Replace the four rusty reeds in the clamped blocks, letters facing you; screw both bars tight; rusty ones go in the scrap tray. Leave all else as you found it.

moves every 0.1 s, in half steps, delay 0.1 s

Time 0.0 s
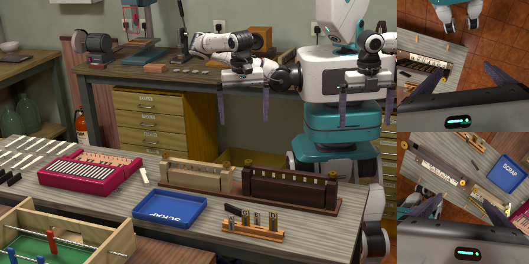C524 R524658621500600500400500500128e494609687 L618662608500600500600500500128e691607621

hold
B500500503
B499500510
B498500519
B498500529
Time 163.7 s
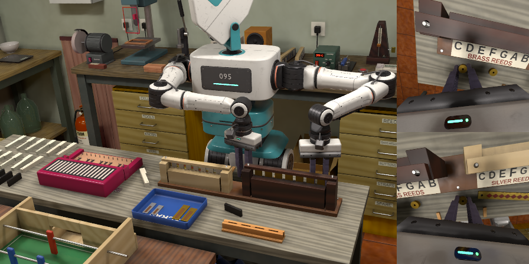C524 R523715637501600500417501557024e453643665 L585716609500600500400500498025e646645653

R480398509500418502500 L530410486500418500500
R479400505500414502500 L530408486500412500500
R472412487500410502500 L529408484500410500500
R463430462502406500500 L526412479502410500500
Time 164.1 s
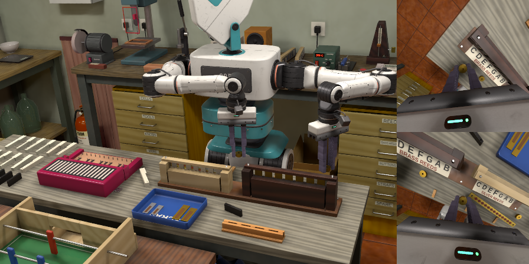C524 R518693637500600499400500494024e449633666 L591695606499600499422499437025e647644655

R457454439502410500500 L512428460502410500500
R456474425500418500500e502498501 L497448441500410500500e470474454
R465486437498438500500 L485466425500412498500e461468446
R479492458498460500500 L479476419500420498500e457466447
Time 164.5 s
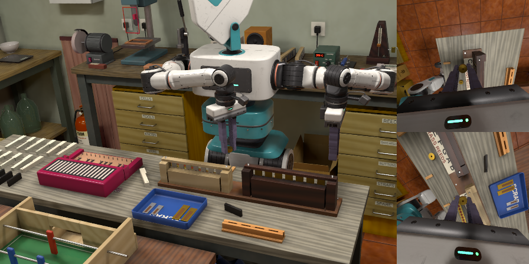C524 R509686623501600501420502439024e450632667 L592682594500600500479500402025e641639645

R488496478497478503500 L482490437500440500500e465478459
L487494458498460500500
L495498481498480500500
hold
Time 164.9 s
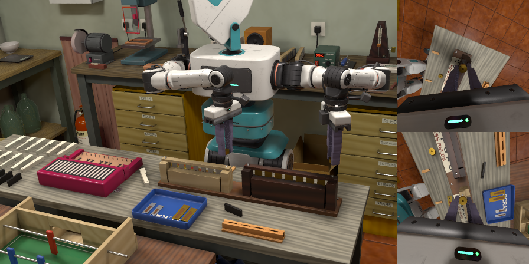C524 R508685620500600500427500432024e450632666 L589680584500600501513501401025e635636638

hold
hold
hold
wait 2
R502514500 L498514499
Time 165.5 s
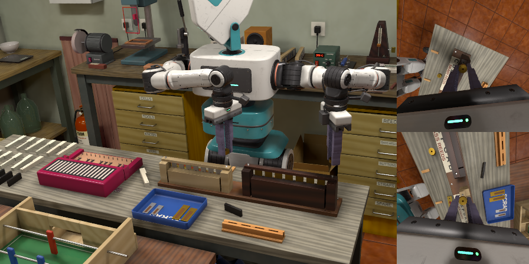C524 R508685620500600500427500432024e450632666 L589680584500600500512500401025e635636639

R502530500 L498528499
R500542500 L500542500
R500546500 L500546502
R500534502 L500532500
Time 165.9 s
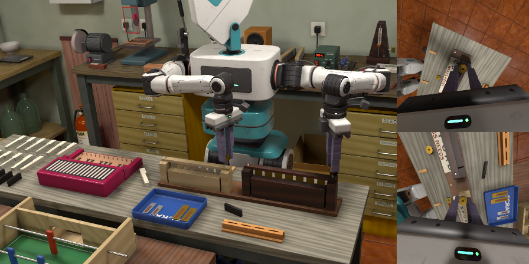C524 R508694620500600500427500432024e449636666 L588689584500600500512500401025e636638640

R500518500 L500516500
R500508500 L500508500
R500506500 L500506500
L500504500
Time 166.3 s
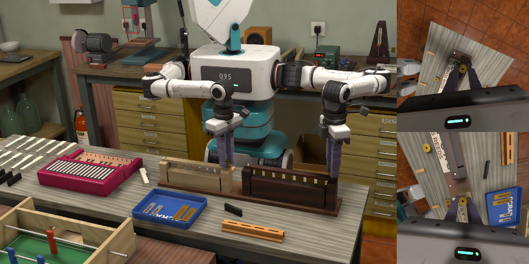C524 R508696620500600500427500432024e449637666 L588691584500600500512500401025e637639640

hold
hold
R502502500500546498500 L500500500500546500500
R502502500500592498500 L500500500500592500500
R502502500500608500500 L500500500500606498500
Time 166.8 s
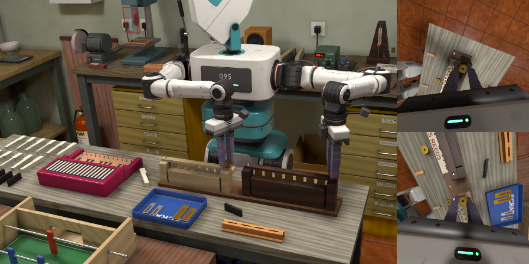C524 R508696620500600500413500452024e449637666 L589692584500600500488500401025e637639640

R500502500500608500500 L500500500500608498500
R500502500500608498500 L500500500500608500500
R500502500500608500500 L500500500500608500500e500494502
R500502500500608500500 L500500500500608500500
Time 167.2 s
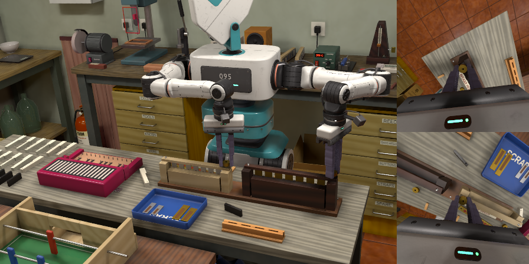C524 R508696620500600500405500532024e449636666 L589692584500600500419500441025e637639640

R500502500500610500500 L500500500500608500500
R500502500500610500500 L500500500500608500500
R500502498500608500500 L500500500500608500500
R500502498500608500500 L500500500500608498500
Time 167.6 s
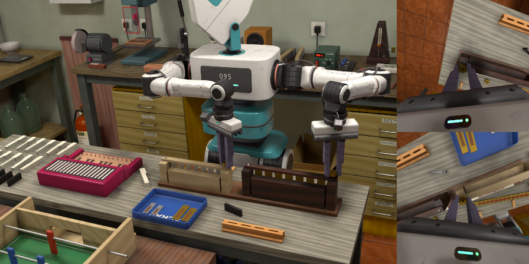C524 R508697620500600500460500591024e449635666 L589692584500600500402500519025e637639640

R500502498500608500500 L500500500500608498500
R500502500500608500500 L500500500500608500500
R500502500500610500500 L500500500500608500500e500494502
R500502500500610500500 L502500500500608498500
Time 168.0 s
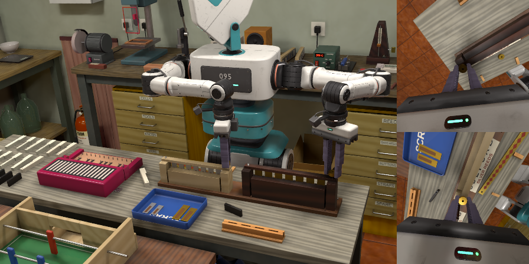C524 R508697620500600500540500592024e449634666 L588692584500600500448499585025e637639640

R500502500500608500500 L502500500500608498500
R500502500500608500500 L502500500500608498500
R500502500500608500500 L502500500498608499500
R500502500500608500500 L500500498498608499500
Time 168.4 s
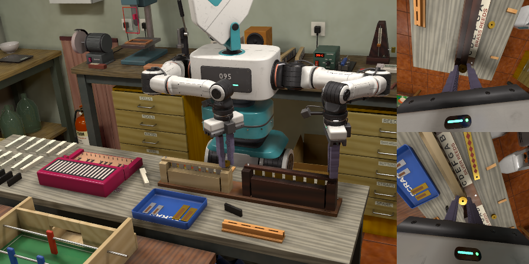C524 R508697620500600500595500532024e449632667 L588692584500600500527500596025e637640640

R500502500500608500500 L500500498500608498500
R500502500500608500500 L500500498500608498500
R500502500500610500500 L500500498500608500500e500494502
R500502500500610500500 L500500500500608500500
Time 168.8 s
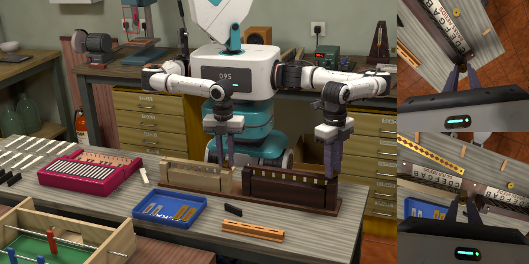C524 R508697620500600500588500452024e449630667 L588692584500600500589500545025e637640640

R500502500500608500500 L500500500500608498500
R500502500500608500500 L500500500500608498500
R500502500500608500500 L500500498500600500513
R500502500500608500500 L500500498500564500500
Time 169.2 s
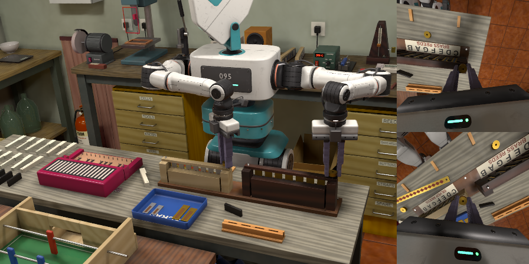C524 R508697620500600500524500403024e449628668 L589692584500600500594500466025e637640640

R500502500502602500514 L500500498500518498500
R500502500502564500500 L500500498500460500500
R500502500500518500500 L500500500500414500500
R500500500500460500500 L500500502500394500500e503496505
